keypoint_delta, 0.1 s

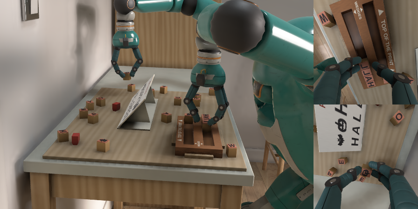R -94 288 1386, 5 100 0, -99 5 -12, 17, tips 0 -18 146, 12 15 146, -12 18 147. L 139 323 1006, 1 100 -1, -91 1 41, 25, tips 0 23 146, 12 -18 146, -12 -21 147. Base. Camera 382, 1 28 96, 100 -3 0

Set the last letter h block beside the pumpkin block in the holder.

R523480448496500497525500500t500503499i500500500m500496499 L470483494498500510500500490t500502500i500495501m500496500 B500500500
